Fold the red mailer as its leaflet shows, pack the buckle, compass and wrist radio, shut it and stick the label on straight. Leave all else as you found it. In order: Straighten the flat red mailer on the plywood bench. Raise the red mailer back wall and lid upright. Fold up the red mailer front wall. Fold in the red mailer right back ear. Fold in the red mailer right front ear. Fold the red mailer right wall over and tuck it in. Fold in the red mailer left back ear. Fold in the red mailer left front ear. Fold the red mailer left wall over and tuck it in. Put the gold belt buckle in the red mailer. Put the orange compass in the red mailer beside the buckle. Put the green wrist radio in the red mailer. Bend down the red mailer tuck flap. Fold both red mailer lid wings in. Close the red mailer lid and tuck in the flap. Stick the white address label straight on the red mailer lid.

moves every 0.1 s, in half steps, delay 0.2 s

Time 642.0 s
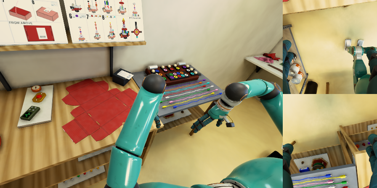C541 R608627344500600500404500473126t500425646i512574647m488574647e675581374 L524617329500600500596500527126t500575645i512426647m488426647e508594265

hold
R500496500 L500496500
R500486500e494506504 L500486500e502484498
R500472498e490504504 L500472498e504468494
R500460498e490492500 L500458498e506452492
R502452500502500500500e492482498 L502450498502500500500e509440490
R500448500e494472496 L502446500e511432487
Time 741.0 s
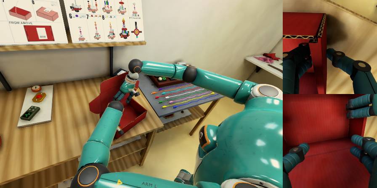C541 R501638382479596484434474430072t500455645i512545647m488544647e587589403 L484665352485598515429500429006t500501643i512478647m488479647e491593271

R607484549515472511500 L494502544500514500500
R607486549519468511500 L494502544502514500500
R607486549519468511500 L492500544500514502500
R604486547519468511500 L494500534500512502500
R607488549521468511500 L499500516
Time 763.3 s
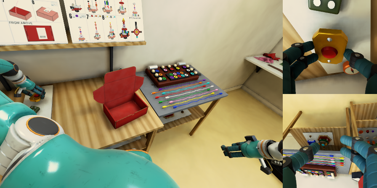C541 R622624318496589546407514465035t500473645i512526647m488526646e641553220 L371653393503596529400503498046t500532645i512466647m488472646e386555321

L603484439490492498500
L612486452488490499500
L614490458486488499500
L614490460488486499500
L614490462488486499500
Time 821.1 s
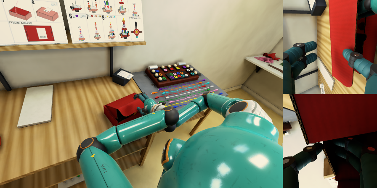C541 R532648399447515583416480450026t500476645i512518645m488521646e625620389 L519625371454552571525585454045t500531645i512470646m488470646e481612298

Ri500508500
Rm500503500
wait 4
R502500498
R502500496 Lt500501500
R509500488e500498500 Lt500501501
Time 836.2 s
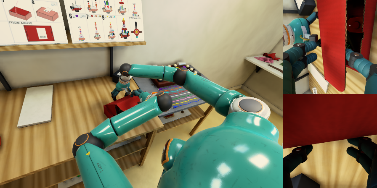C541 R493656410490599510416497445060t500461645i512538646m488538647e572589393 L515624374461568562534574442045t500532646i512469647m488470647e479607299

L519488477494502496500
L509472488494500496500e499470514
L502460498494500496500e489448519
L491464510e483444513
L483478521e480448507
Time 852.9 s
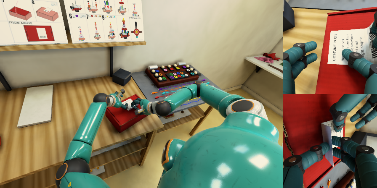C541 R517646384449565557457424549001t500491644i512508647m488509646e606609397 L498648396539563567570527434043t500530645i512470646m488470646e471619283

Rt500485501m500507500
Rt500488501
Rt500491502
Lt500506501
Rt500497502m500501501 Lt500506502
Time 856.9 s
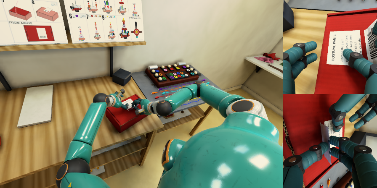C541 R518645383449565557457424549000t500489646i512505647m488505647e606609397 L498648396541562567570526433045t500532646i512470646m488470646e471619283

R500500502t500501500i500501500m500501500
Rt500498501i500503501m500503501
Rt500497500i500505500m500504500
Rt500495500i500505500m500505500
Rt500492500i500510500m500510500
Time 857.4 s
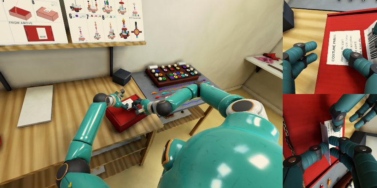C541 R518645383449564557458424549000t500489646i512505647m488506647e607609397 L498648396541562567570526433044t500531646i512470646m488470646e471619283

Rt500485500i500514500m500514500
Rt500485500
Rt500486500i500507500
Rt500491500
hold
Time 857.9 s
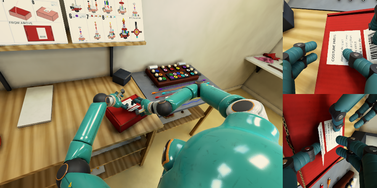C541 R518645383449565557457424549027t500475645i512519646m488519647e607608397 L498648396540562567570526434044t500531646i512470646m488470646e471619283

Rt500499501
Rt500501501
Rt500503501
Rt500504501 Lt500501500
Rt500504501
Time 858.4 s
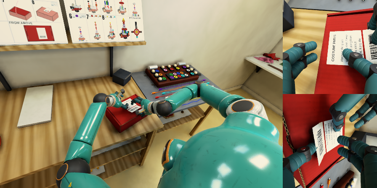C541 R518645383449565557457424549034t500469645i512521647m488521647e607609397 L498648396540562567570526434044t500531646i512470646m488470646e471619283

Rt500503500
R498502502t500502500
R502502500
R504502496t500501500
R506500494
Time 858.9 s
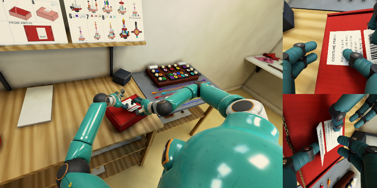C541 R518645383449565557458424549029t500475646i512521647m488521647e607609397 L498648396540562567570526434044t500531645i512470646m488470646e471619283

R506500494 Lt500501501
Rt500502499
R504498496500500498500
hold
Rt500503499
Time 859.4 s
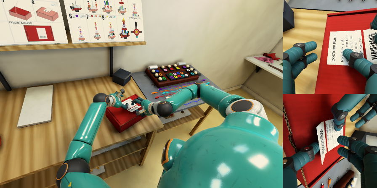C541 R519645382449564557458423548029t500474646i512521647m488521647e607609396 L498648396541562567570526434045t500532645i512470646m488470646e471619283

R502500498494500494500
R498500502483500485500
R494498504475500479500t500502499
R494498506471500475500
R494500506469500476500e482470509
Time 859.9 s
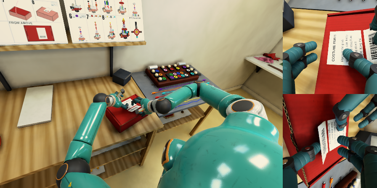C541 R519645383454572552452430554027t500476646i512521647m488521647e606608397 L498648396540562567570526434045t500532645i512470646m488470646e471619283

R494500506471500475500t500500499
R494500506477500481500t500499500
R496502502488500491500t500501501
Rt500501501
hold
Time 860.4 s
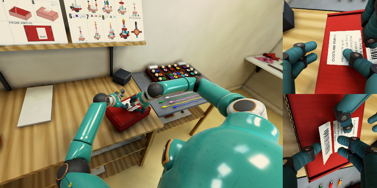C541 R518646383471590533441456567027t500477645i512521647m488521647e601602399 L498648396540562567570526434045t500532646i512470646m488470646e471619283

hold
R510498492
R519490483498500502500
R522478495491494520500
R517468517486490539500
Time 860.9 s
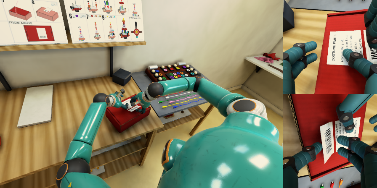C541 R519645382470590533441456567026t500478646i512521647m488521647e601602399 L498648396540562567570526434045t500531646i512470646m488470646e471619283

R500470542490492531500
R475482559
R453502566e482490505
R447520565
R460534548
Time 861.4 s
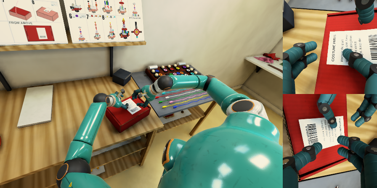C541 R518639390452584524446450568026t500478646i512521647m488521647e617599400 L498648396540562567570526434044t500531646i512470646m488470646e471619283

R477540529 Lt500502500
R489536513
R496528504
R500522500
R500520502
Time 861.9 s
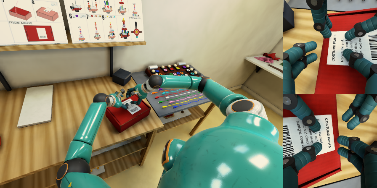C541 R510647399452585524446450568025t500478646i512521647m488521647e611602399 L498648396540562567570526434045t500532645i512470646m488470646e471619283

R500516502t500496501 Lt500501501
R500514502 L494514502
R508514496t500493503 L490514506
R515512485t500491503 L487514511t500502501
R521512479t500489504 L485514513
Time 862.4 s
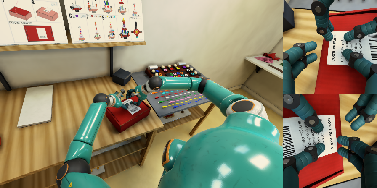C541 R510649398452584524446450568020t500484643i512521647m488521647e612603399 L498648396540562567570526434045t500532645i512470646m488470646e471619283

R523512477t500486504 L485514513t500499501
R523512477t500485505 L485516515t500496500
R523512477t500484505 L483516517t500494500
R523512479t500483505 L481518519t500490500
R523514479t500482505 L479518521t500487499
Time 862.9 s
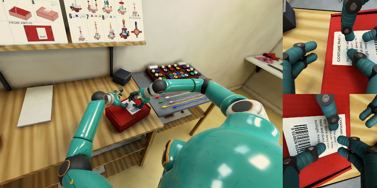C541 R515649393451584525447449567019t500484643i512521647m488521647e615604399 L496647398542562566570525433053t500540646i512470646m488470646e472618285

R523514477t500481504 L483516517t500489499
R525514475t500480504 L485514513
R525516475t500478504 L485512513
R523516477t500478504 L485512513
R517516485t500478504e508498500 L488512509t500500501
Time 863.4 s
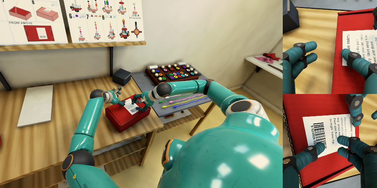C541 R520649387451584525447449567021t500482644i512521647m488521647e619604398 L493648402541562567570526433041t500527645i512470646m488470646e473616288

R510516492t500477504 Lt500502500
Rt500477504 L494510502t500502500
Lt500503500
R506516496t500477504 Lt500503501
R509514490 Lt500504501
R515506485 L494504500t500504501
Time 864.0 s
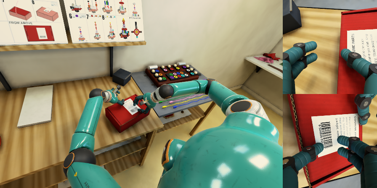C541 R522648385451584525447449567023t500480644i512521647m488521647e620603398 L492648403540562567570526434041t500528645i512470646m488470646e474615290

R513484489t500478504 L492484498t500505501
R510458500500498496500 L488458491
R519440517502490496500t500489502 L481438477t500502500
R534438538506482496500t500507500 L476440459t500499500
R551450558508474494500t500516498 L471452437
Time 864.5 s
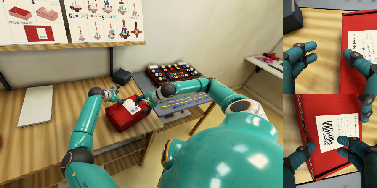C541 R525644384453585524445450567042t500462648i512521647m488521647e621600399 L490644402540563567570527434046t500532646i512470646m488470646e472614289

R560460569510468492500t500517497 L464460424500500500500e450494430
R564464573509466490500 L460466418
R564464575511466489500 L464468424
R564466575512464491500 L480484453
R560468569510466494500t500501500 L493496484
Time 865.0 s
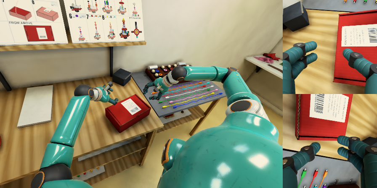C541 R538630399453586519428450548028t500476646i512521647m488521647e640580398 L482630385539563568570528434045t500532646i512470646m488470646e460611273

R538480544506480496500 L500502500
hold
R500502500
hold
hold
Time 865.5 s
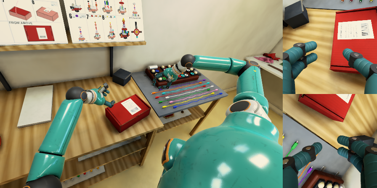C541 R549624413453587515417451527026t500478646i512521647m488521647e650567392 L480628379539563567570527434045t500532646i512470646m488470646e457611268

hold
R502504500
R502504498
hold
hold
hold
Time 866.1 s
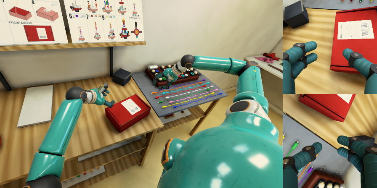C541 R550624413453587515417451527026t500478646i512521647m488521647e651567392 L479628379539563567570527434045t500532646i512470646m488470646e457611268

hold
hold
hold
hold
hold
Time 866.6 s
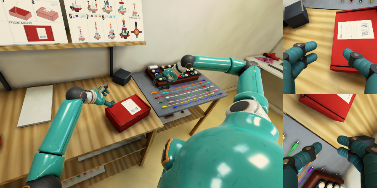C541 R550624413453587515417451527026t500478646i512521647m488521647e651567392 L479628379539563567570527434045t500532646i512470646m488470646e457611268

hold
hold
hold
hold
hold
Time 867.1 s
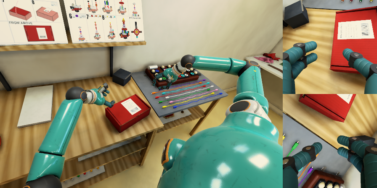C541 R550624413453587515417451527026t500478646i512521647m488521647e651567392 L479628379539563567570527434045t500532646i512470646m488470646e457611268

done
